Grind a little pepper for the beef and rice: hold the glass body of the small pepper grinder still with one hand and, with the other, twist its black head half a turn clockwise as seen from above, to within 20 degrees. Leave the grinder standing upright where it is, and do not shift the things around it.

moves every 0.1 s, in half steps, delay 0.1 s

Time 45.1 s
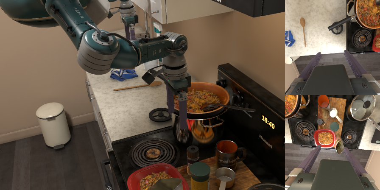C529 R515632443500600500530500404080e471560411 L477627589500600500529500404080e422567597

hold
R503498505500496500500 L506500487498502496500
R507498514500488500500 L514502467499508489500
R512496523500482500500 L523504444497514482500
R514496530500476500500 L530506426495516475500
R516494534500472500500 L536508416494518472500
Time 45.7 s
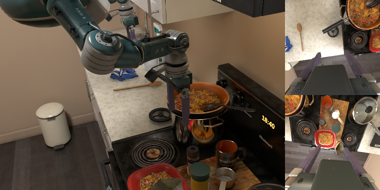C529 R517631446500600500536500407080e473561413 L480628583507600499524497403080e422568596

R516494537500470500500 L537508411494522469500
R518494538500470500500 L538506410494522469500
R518494538500468500500 L538504407494522469500
R519494539500468500500 L538504404493522468500
R519494539500468500500 L538504404493522468500
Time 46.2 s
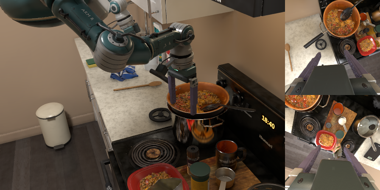C529 R522629456500600500563500422080e479563420 L491630557535593489501488401080e420575590

R518494538501470498500 L536504406494522469500
R518494538501470498500 L536504406494522469500
R518494538500470500500 L536504406493522468500
R518492538500468500500 L536502406493522468500
R519494537500470500500 L534504406494522469500
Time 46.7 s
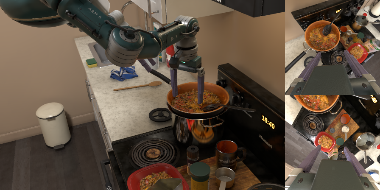C529 R526628466500600500582500442080e484564429 L501631532556579475478485404080e421582580

R517494532500474500500 L534504406494522469500
R514496527501478498500 L534502406493522468500
R509496520501484498500 L534502406493522468500
R507498514500490500500 L532502405495520468500
L534502406495520468500
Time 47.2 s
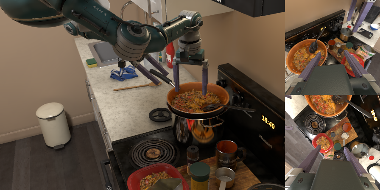C529 R530627474500600500592500460080e489564436 L510631507569559459456490411080e424587567

L530504410493520471500
L529502420493520474500
L522502433497516479500
L517502452498512483500
L509502471499508489500
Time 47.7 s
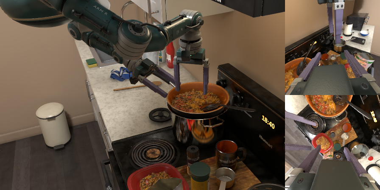C529 R530627474500600500592500461080e489564437 L517631486573540445440499420080e431588553

hold
L501502498500500500500
hold
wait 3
R500502500 L500502500
R499510502e500510497 L500510500e500510503
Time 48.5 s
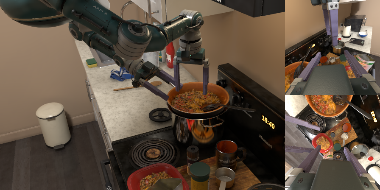C529 R530627474500600500592500461080e489564437 L518632484573537443438500421080e433587549

R499522502e500522497 L500520500e500522503
R500532500e500532497 L500532500e500534503
R501540498e498540499 L500540500e500540500
R500548500e497546500 L500550500e500544497
R500556500e497550503 L500556500e501544493
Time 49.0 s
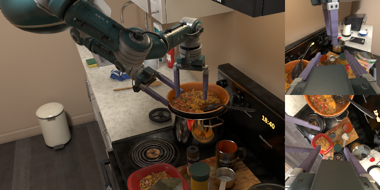C529 R530632474500600500592500461080e489570437 L518637484573537443439500421080e434593549

R500552500e499546502 L500552500e501544496
R500544500e498544499 L500544500e500544500
R502540501e500542497 L500542500e499544502
R500544500e498544499 L500544500e500544500
R500546500e498544499 L500544500e500544500
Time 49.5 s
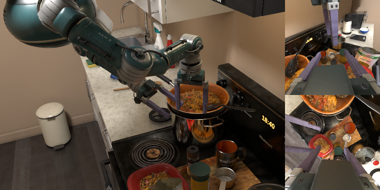C529 R530645474500600500592500461080e489582437 L518650484573537443439500421080e434605548

R500544500e498544499 L500544500e500542500
R500542500e500544500 L500542500e500544500
R500542500e498544499 L500544500e500544500
R500544500e498544499 L500546500e500544500
R500544500e498544499 L500544500e500544500
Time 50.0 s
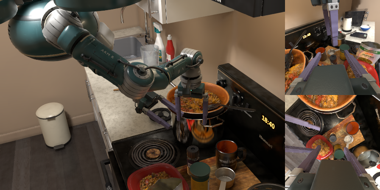C529 R530658474500600500592500461080e489594437 L518663484573537443439500421080e434617548

R500544500e500544500 L500542500e500544500
R500542500e500542500 L500542503e499544502
R500540500e501542498 L500542500e499542502
R500544500e498542499 L500544500e500542500
R500544500e500544500 L500542500e500542500
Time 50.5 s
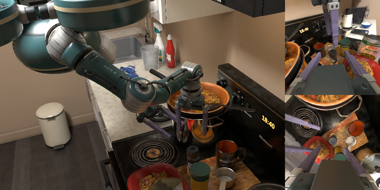C529 R530668474500600500592500461080e489605437 L518673484573537443439500421080e434628548

R500542500e500542500 L500540500e499542502
R500540500e501542498 L500540500e499542502
R500536500e500540497 L500538500e500542503
R500528500e501538496 L500530500e499542507
R502516501e501524498 L500516500e498528506
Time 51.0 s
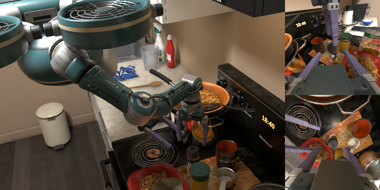C529 R530680474500600500592500461080e489616437 L518685484573538443439500421080e434639549

hold
R500502500 L500502500
hold
L500502500
hold
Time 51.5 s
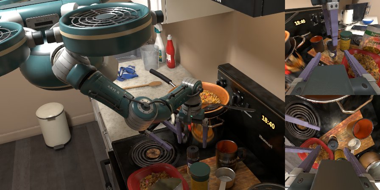C529 R530682474500600500592500461080e489619437 L518687484573537443439500421080e433643549

hold
R500500500 L500500500
Re500504497 Le499508504
Re501510496 Le498516509
Re502514494 L500500500e498522512
Re504518495 Le499526514
R500498500e505522494 Le500532516
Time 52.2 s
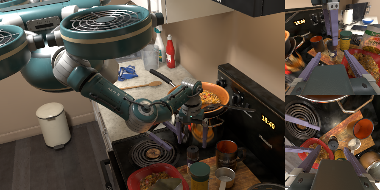C529 R530682474500600500592500461080e489621436 L517687484573537443438500421080e433645551

Re505524494 Le500536516
Re507526495 L500498500e500538516
Re507528495 Le501540514
R500500500500500500500e508528496 Le504540514
Re507528498 Le505540512
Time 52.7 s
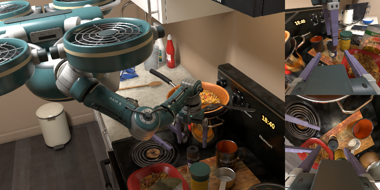C529 R530682474500600500592500461080e491627435 L518687484573538443439500421080e433655555

Re508528499 Le507540511
Re507528501 Le506540508
Re507524501 Le508536506
Re507522501 L501502498e506530505
Re506518502 Le507524504
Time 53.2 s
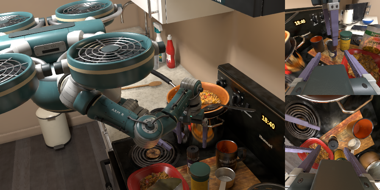C529 R530682474500600500592500461080e493635435 L517687484573538443438500421080e435665557

R500502500e504514501 L500502500e505520504
Re504510501 Le503516503
hold
hold
hold
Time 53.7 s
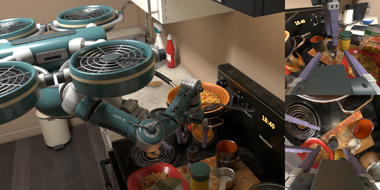C529 R530682474500600500592500461080e494638435 L518687484573538443438500421080e436670558

hold
R502510501 L508520494
R503516503500500500494 L519538487500500500495
R502522501e498500496 L529548480
R502526501500500500491e498498493 L537550474500500500492
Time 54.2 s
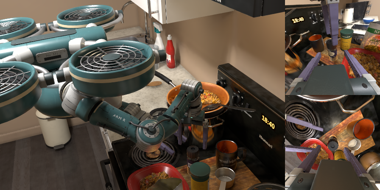C529 R530684474500600500592500461080e494638435 L520692482573537443438500421080e437670556

R501530498 L544548469
R501528498500500500489 L545542467
R500524500 L541532469
R500518500 L532522474
R500512500 L517510486
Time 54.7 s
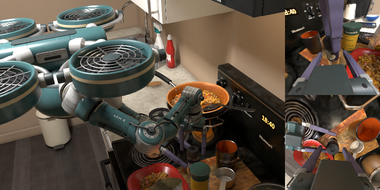C529 R531691474500600500592500461069e493639434 L531703474573537443438500421072e445665543

L507504495500498500497
hold
L503502497
L505502497
Le513492503
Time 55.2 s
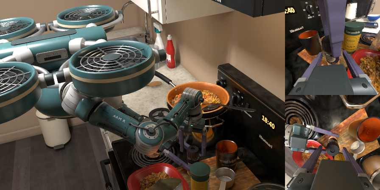C529 R531692474500600500592500461069e493640434 L533704472574537443439500421069e448662539

hold
R500500500500500500460 L500500500500500500460
R500502500500500500460 L501502498502502501460
R500504500500500500460 L501502498502502501460
L503500500500500500460
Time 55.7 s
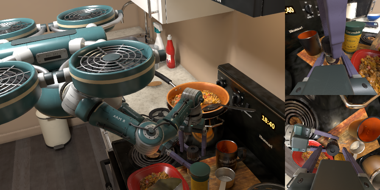C529 R531692474500600500592500461065e493640434 L534704472573538443438500421047e450661539

R500502500500500500460 L500502500500500500460
R500500500500500500460 L498502499500500500490
R499500502500500500460 L500502500499500502490
R499500502500500500490 L500502500499500502490
R499500502500500500490
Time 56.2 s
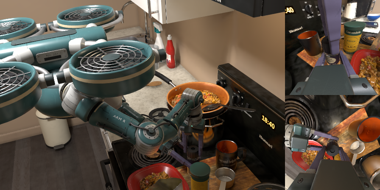C529 R531692474500600500592500461044e493640434 L534704472573537443438500421044e450661539

R499500502501500498490
hold
hold
hold
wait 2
R499500502500524500500
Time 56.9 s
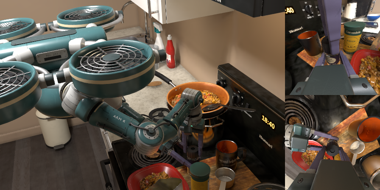C529 R531692474500600500592500461044e493640434 L534704472573537443438500421044e450661539

R499500502500552500500
R499500502503582500500
R500500500503602500500
R500500500500612500500
R500500500500614500500e497506503
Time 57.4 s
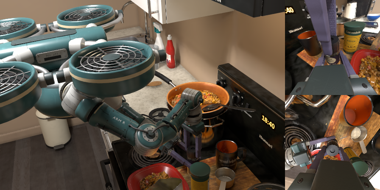C529 R531692474500600500551500414044e492642435 L534704472573538443438500421044e450661539

R500500500501614498500e500500497
R500500500501614498500
R500500500500614500500e498500499
R500500500500614500500
R498500499503614500500e499496494
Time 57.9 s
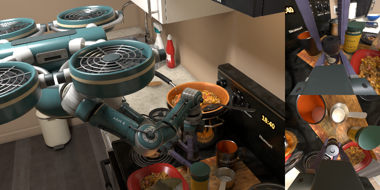C529 R531692474500600499462500407044e492643436 L534704472573537443438500421044e450661539

R498500499501614498500
R498500499500614500500e501496496
R500500500500612500500
R498500499503604500500
R498500499501590498500
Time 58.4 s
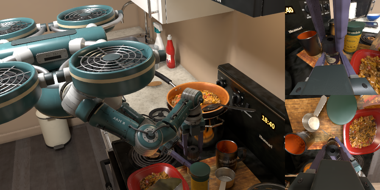C529 R531692474500600500400500493044e492643436 L534704472573538443438500421044e450661539

R498500499500568500500
R498500499500548500500 L502502501499498502500
R498500499502526501500
hold
hold
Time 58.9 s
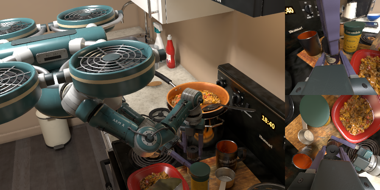C529 R531692474500600500408500539044e491646438 L534704472573538443438501421044e450661539

R497500500500500500500 L500500500500500500500
hold
hold
hold
L500500500500500500500
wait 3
R498500499500498500517 L500500500500500500517
hold
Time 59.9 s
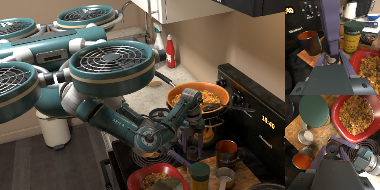C529 R531692474501600500408501539044e491646438 L533704472573537443438501421044e450661539

hold
R500500500
hold
hold
R500500500500500500508 L500500500500500500505
